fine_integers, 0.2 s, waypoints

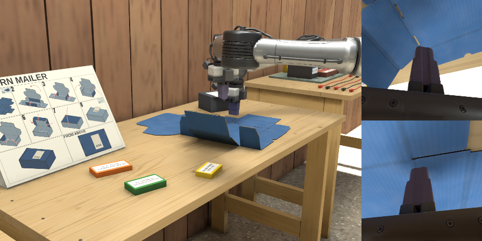R 620 -100 46, 0 0 -100, -3 -100 0, 0. L 565 117 160, 0 0 -100, -61 -79 0, 0. Camera -55 1379 451, 51 -82 -26, -85 -53 0
61990,-9977,4620,-31373,404,-34,0,56519,11729,15960,29699,-10136,-13,0

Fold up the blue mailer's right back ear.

65515,-17742,4801,-31392,327,-38,0,57361,10315,13843,26866,-16368,52,22
